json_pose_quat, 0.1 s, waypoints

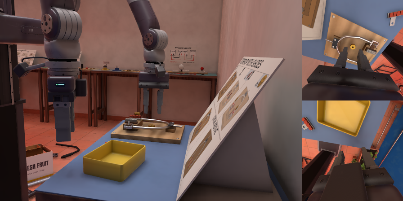R 418 -299 94, 1 0 -100, 48 -88 0, 56. L 508 34 85, -1 0 -100, -94 -33 1, 32. Base. Camera 764 -759 267, -31 93 -18, 95 32 3
{"right": {"position": [0.418, -0.299, 0.094], "rotation": [0.000, 0.969, 0.248, 0.003], "gripper": 0.056}, "left": {"position": [0.508, 0.034, 0.085], "rotation": [0.001, 0.815, -0.580, -0.004], "gripper": 0.032}, "base": [0.000, 0.000, 0.000]}

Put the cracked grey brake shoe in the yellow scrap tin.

{"right": {"position": [0.418, -0.298, 0.094], "rotation": [0.001, 0.969, 0.246, 0.001]}, "left": {"position": [0.508, 0.034, 0.065]}, "base": [0.001, 0.000, 0.000]}
